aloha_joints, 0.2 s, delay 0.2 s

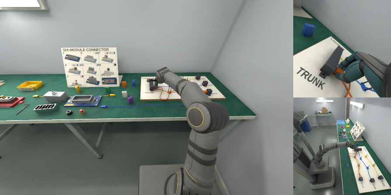R joints 20 27 36 78 -33 39 33, 631 66 44, 12 9 -99, 99 -11 11, 11, tips 10 28 104, 17 51 105, 3 52 105. Torso joints 275. Base. Camera 24 155 475, 75 -2 -66, -3 -100 0
[0.341, 0.467, 0.626, 1.360, -0.573, 0.676, 0.579, 0.13, 0.010, 0.028, 0.104, 0.017, 0.051, 0.105, 0.003, 0.052, 0.105, 0.275, 0.000, 0.000, 0.000]

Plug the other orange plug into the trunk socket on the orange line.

[0.318, 0.519, 0.637, 1.269, -0.551, 0.777, 0.547, 0.00, 0.015, 0.048, 0.096, 0.017, 0.039, 0.100, 0.003, 0.045, 0.102, 0.275, 0.000, 0.000, 0.000]
